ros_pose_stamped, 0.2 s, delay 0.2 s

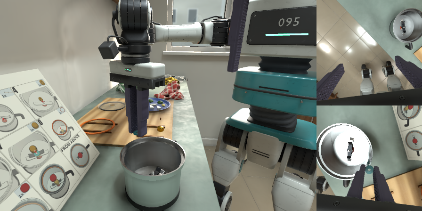R 522 -217 129, 0 -1 -100, 10 -99 1, 20. L 466 45 301, 0 0 -100, 0 -100 0, 128. Base. Camera 786 82 334, -71 -62 -33, -66 75 1
right_pose: {position: {x: 0.5218, y: -0.2175, z: 0.1292}, orientation: {x: 0.999, y: 0.050, z: -0.002, w: 0.003}}
right_gripper: {position: 0.0199}
left_pose: {position: {x: 0.4656, y: 0.0447, z: 0.3015}, orientation: {x: -1.000, y: 0.000, z: 0.000, w: 0.000}}
left_gripper: {position: 0.1280}
base: {forward: 0.0000, left: 0.0000, turn_left: 0.000}

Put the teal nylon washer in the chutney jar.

right_pose: {position: {x: 0.5410, y: -0.1499, z: 0.1110}, orientation: {x: 0.999, y: 0.051, z: 0.000, w: 0.002}}
right_gripper: {position: 0.0171}
left_pose: {position: {x: 0.4655, y: 0.0448, z: 0.3014}, orientation: {x: -1.000, y: 0.000, z: 0.000, w: 0.000}}
base: {forward: 0.0001, left: 0.0000, turn_left: 0.000}
